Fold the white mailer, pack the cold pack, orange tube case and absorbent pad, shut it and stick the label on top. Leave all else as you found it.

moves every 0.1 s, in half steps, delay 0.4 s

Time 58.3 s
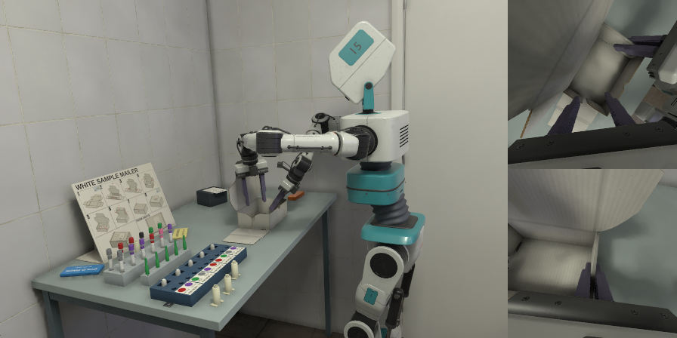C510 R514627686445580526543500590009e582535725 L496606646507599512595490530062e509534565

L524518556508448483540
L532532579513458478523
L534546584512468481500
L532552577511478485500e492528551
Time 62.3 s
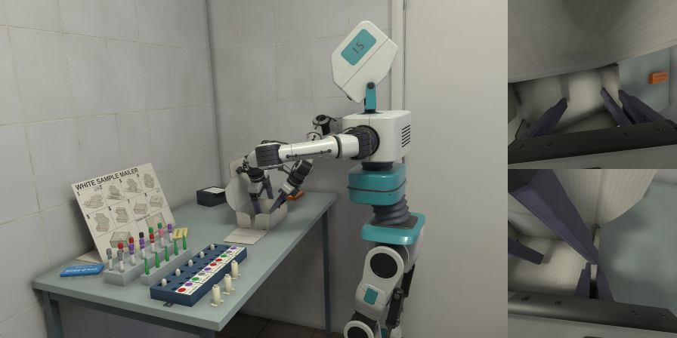C510 R514630686445579526543500590010e581537724 L507622672518589541539455580125e507546573

hold
hold
hold
hold
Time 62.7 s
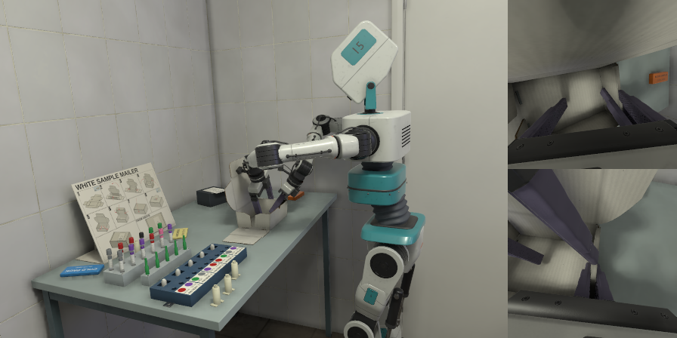C510 R514631686445579526543500590009e581537724 L507622672518589541539455580125e507546573

hold
hold
hold
hold
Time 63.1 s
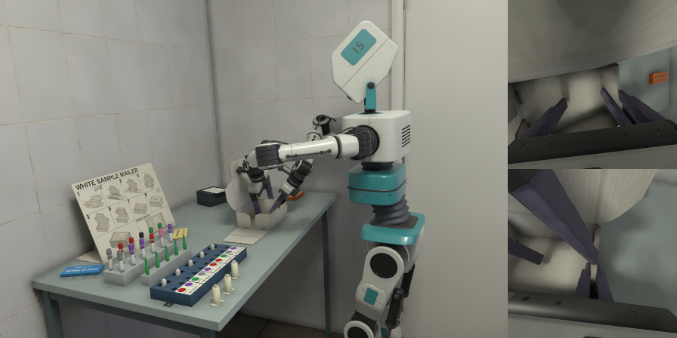C510 R514631686445579526543500590009e581537724 L507622672518589541539455580125e507546573

hold
hold
hold
hold
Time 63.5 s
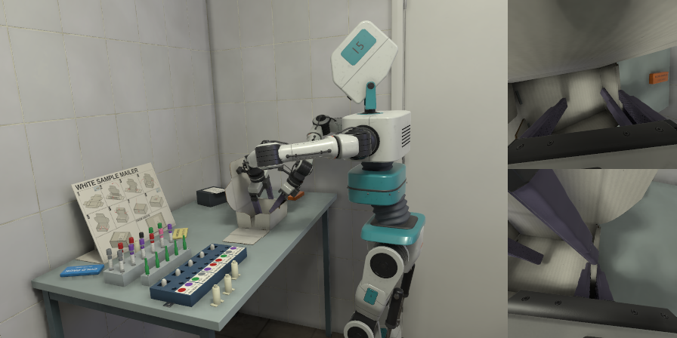C510 R514631686445579526543500590009e581537724 L507622672518589541539455580125e507546573

hold
L495528481e495474538
R500534500 L492488477e497458530
R502518500 L481454459474500511500e500448508
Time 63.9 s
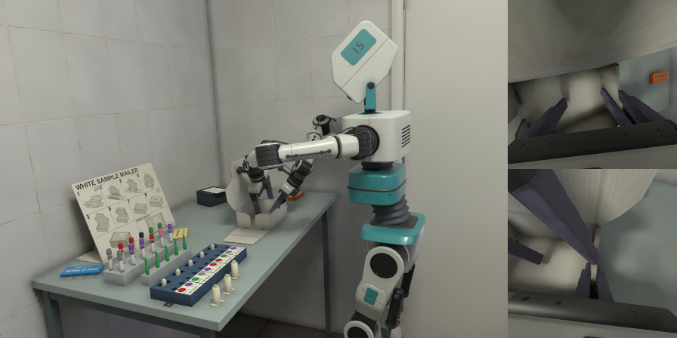C510 R514631686445579526543500590009e581537724 L507622672518589541539455580125e507546573

R502504500 L469430444482502509460
R500500500 L461440419478502510460
L457464402472502513460
R500500500 L450482393472500513460
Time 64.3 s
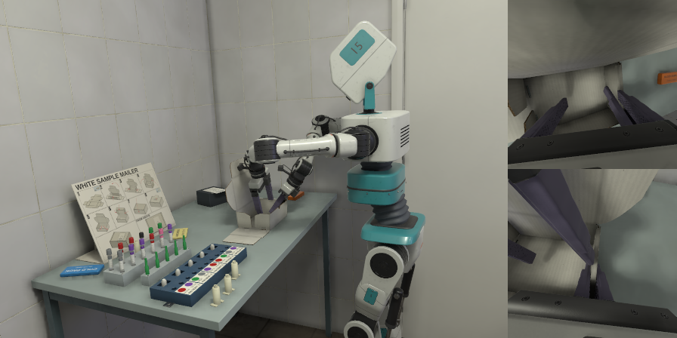C510 R514631686445579526543500590010e581537724 L506619669514594530540466585122e507542576

L448494393478500510460e512484456
L450504393483500506460e515490447
L451510395487500505460
L450516399491500504460
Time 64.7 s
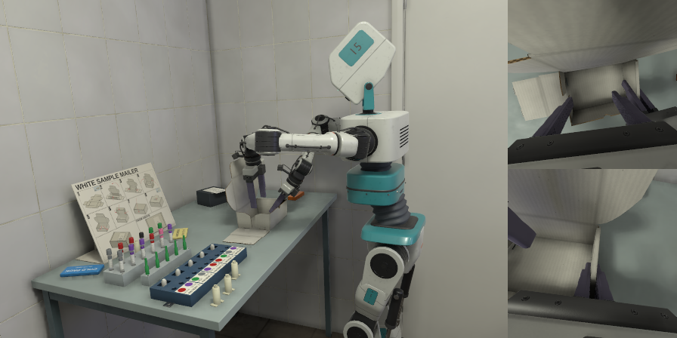C510 R514630686445580525542500591009e581537725 L498608650506599514542485589084e508533569

L450522401493500504460
L452528401494500501460
L453534405498500500460
L461544419500500500461e523512459
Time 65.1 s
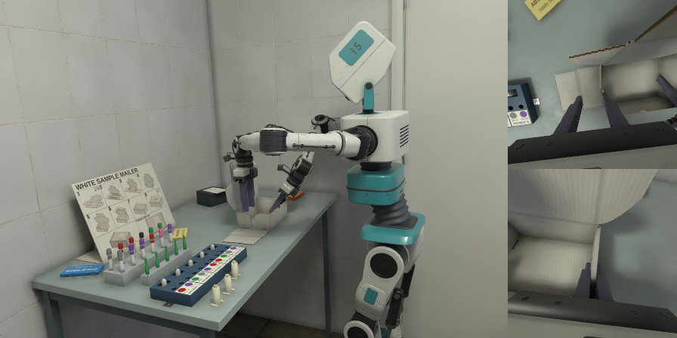C510 R514630686445580526542500591009e581537725 L487608627501600503542497591042e512532557

Re496494493 L469552436
L481550464
L493546487
L500532500
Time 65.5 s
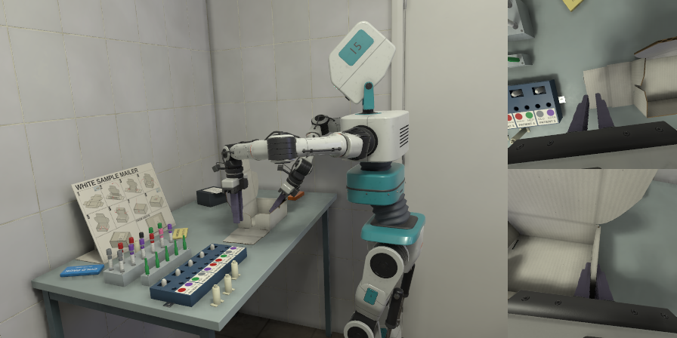C510 R514630686445580526542500591009e581537725 L478613608500600500542499591017e517536545

L500516502
L500506502
hold
L500502500
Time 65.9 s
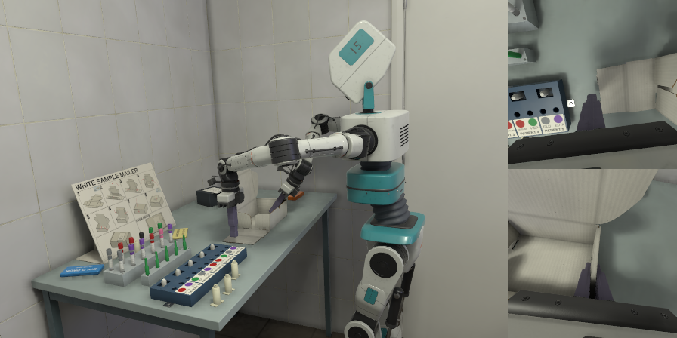C510 R514631686445580525542500591009e581536724 L473625598501600500542500591000e519538542

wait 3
L502500500
R502502501
hold
L500500502
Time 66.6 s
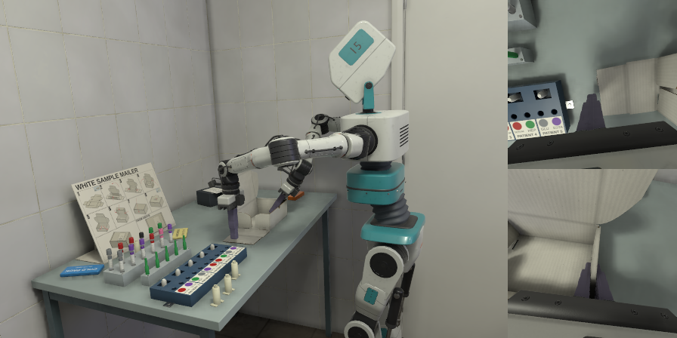C510 R514631686445580525542500591009e581536724 L473626599500600500542500591000e519539542

hold
hold
L498520500
L497538503
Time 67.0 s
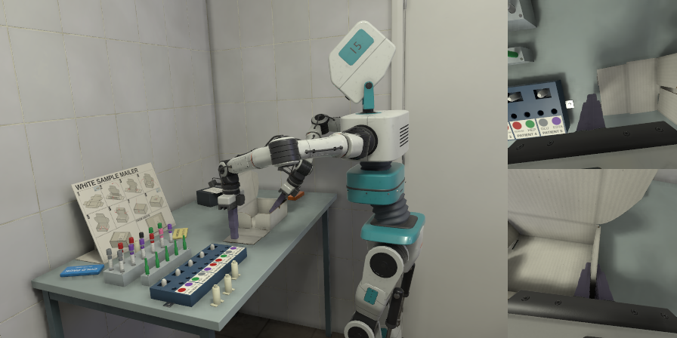C510 R514631686445580525542500591009e581536724 L473626599500600500542500591000e519539542

L500538506500502500500
L502528508
L505516511
L507506513
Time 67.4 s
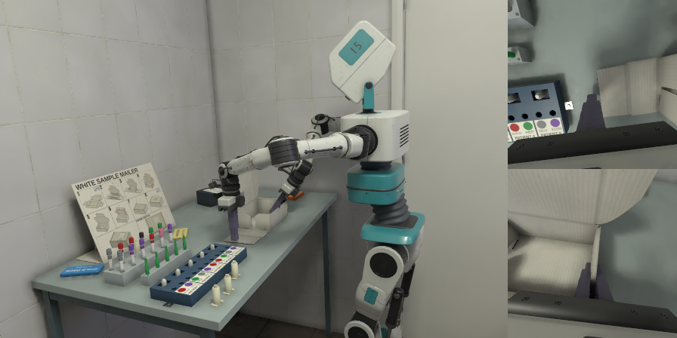C510 R514631686445580525542500591009e581536724 L473628599500600500542500591000e518539543

L511506518
L511504520
L508496516
L507488513502500500500
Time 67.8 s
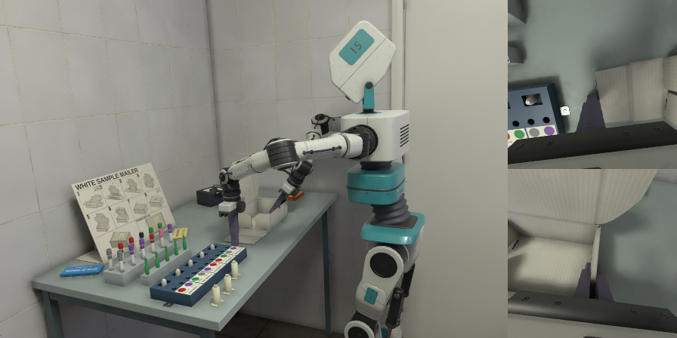C510 R514631686445580526543500591009e581536724 L473633600500600500543500590000e517541545

L505476513
L508468515
L512460522
L516456529
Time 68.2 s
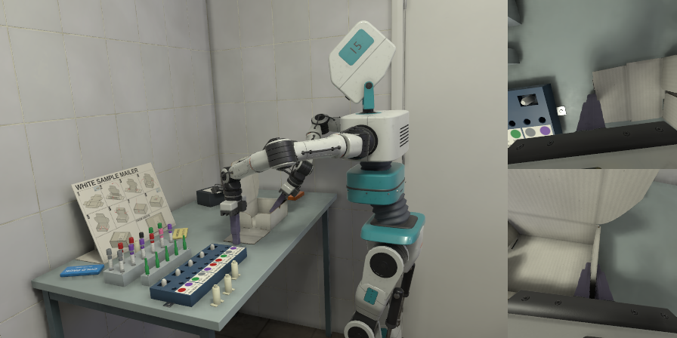C510 R514631687445579526542499591009e581536725 L475633602500600499543501590000e516541546

L517454535
L520458538
L518470532
L515486525
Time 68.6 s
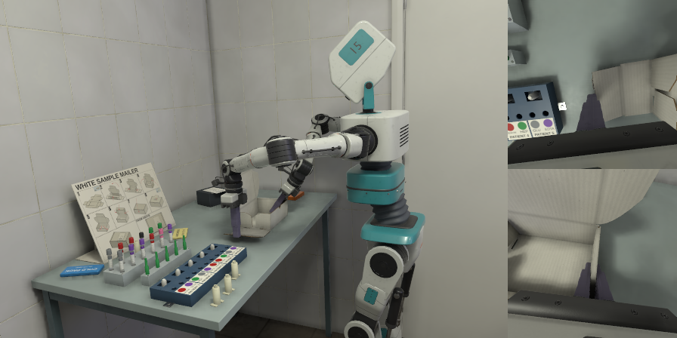C510 R514631687445579526542499591009e581536725 L476625604499600499542502591000e517539545

L511504518
L507516513
L507498511
L508472515
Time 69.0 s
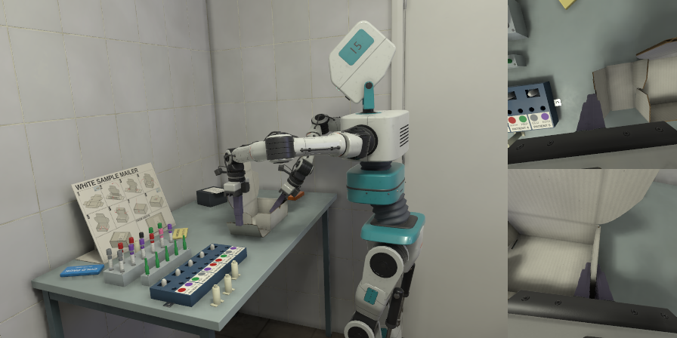C510 R514631687445579526543499591009e581536724 L479617611499600499543501590000e516536547

L513458528
L520456540
L525460551e489474532
L529466559
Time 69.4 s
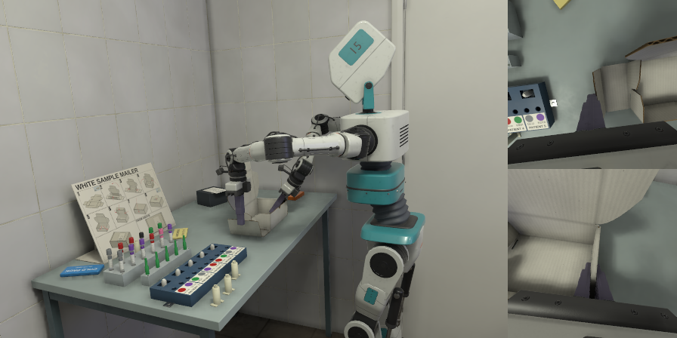C510 R514631687445579526542500591009e581536724 L480617614500600500543500590000e515537548

L530478563
L530490563501500498525
L522498546505500497500
L513502526509500496540
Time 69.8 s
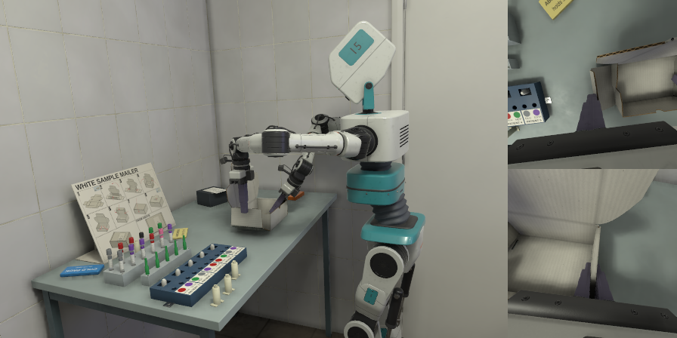C510 R514631686445580526542500591009e581536724 L485608623500600500543500590000e513532553

L504506509511500495540
L500510500511500495540
L500514498511500495534
L502518501511500495530
